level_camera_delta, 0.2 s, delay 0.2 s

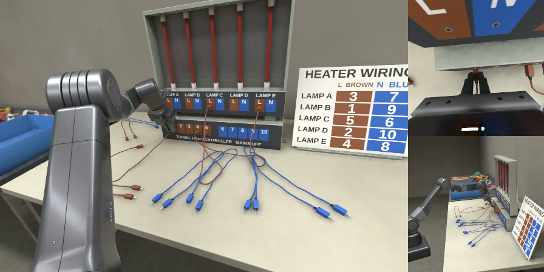R -186 363 812, 15 91 40, 94 0 -35, 12. Base. Camera 430, -4 45 89, 100 9 0

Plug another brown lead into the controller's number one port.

R501500500500500500515 B500500500
